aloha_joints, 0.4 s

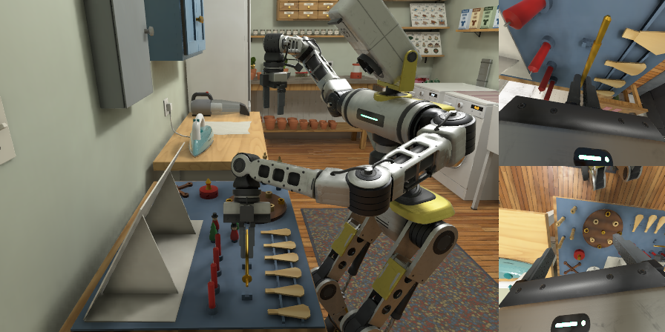R joints -3 122 32 122 -48 93 -136, 291 -279 332, 0 0 -100, 0 100 0, 110. L joints 75 17 -82 74 -125 104 -56, 538 142 78, 15 40 -91, -94 34 0, 7. Torso joints 370. Base. Camera 768 796 562, -32 -88 -35, -94 34 0
[1.317, 0.289, -1.427, 1.290, -2.184, 1.822, -0.976, 0.06, -0.050, 2.135, 0.565, 2.136, -0.834, 1.631, -2.372, 1.00, 0.370, 0.000, 0.000, 0.000]

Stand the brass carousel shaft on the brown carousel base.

[1.345, 0.278, -1.324, 1.354, -1.914, 1.775, -0.896, 0.00, -0.049, 2.135, 0.566, 2.135, -0.833, 1.632, -2.372, 1.00, 0.369, 0.000, 0.000, 0.000]
